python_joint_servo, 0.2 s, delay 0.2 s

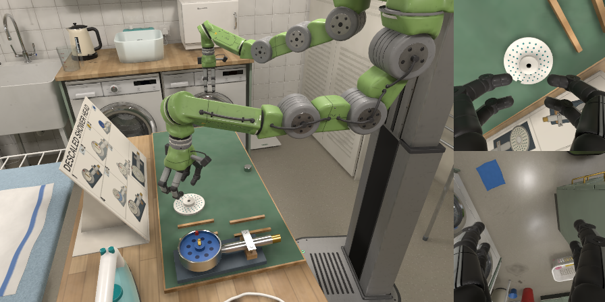R joints 36 67 -13 51 131 133 5, 580 -563 86, 0 0 -100, 0 100 0, 126, tips 18 -74 147, 18 74 147, -18 74 147, -18 -74 147. L joints 5 25 52 28 136 125 12, 649 243 66, 7 0 -100, 50 87 4, 45, tips 18 30 131, 18 -30 131, -18 -30 131, -18 30 131. Torso joints 744. Base. Camera 524 994 653, -1 -85 -53, -100 3 -2
right.servo_j([0.633, 1.167, -0.219, 0.889, 2.287, 2.322, 0.082])
right.gripper.move(0.126)
right.move_thumb(0.018, -0.074, 0.147)
right.move_index(0.018, 0.074, 0.147)
right.move_middle(-0.018, 0.074, 0.147)
right.move_ring(-0.018, -0.074, 0.147)
left.servo_j([0.084, 0.441, 0.907, 0.480, 2.381, 2.181, 0.201])
left.gripper.move(0.045)
left.move_thumb(0.018, 0.030, 0.131)
left.move_index(0.018, -0.030, 0.131)
left.move_middle(-0.018, -0.030, 0.131)
left.move_ring(-0.018, 0.030, 0.131)
torso.move(0.744)
base.move(0.000, 0.000, 0.000)

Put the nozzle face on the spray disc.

left.servo_j([0.108, 0.421, 0.840, 0.523, 2.477, 2.106, 0.232])
left.move_index(0.018, -0.031, 0.131)
left.move_ring(-0.018, 0.030, 0.130)
